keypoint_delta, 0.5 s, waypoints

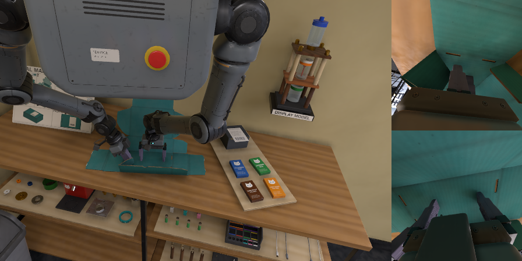R -120 821 926, 0 100 0, 100 0 5, 94. L -219 808 880, 43 90 2, -4 0 100, 0. Base. Camera 836, 6 57 82, 99 -10 0

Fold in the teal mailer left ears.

R522488496519500496483499503 L532495530454517536457516456 B500500500
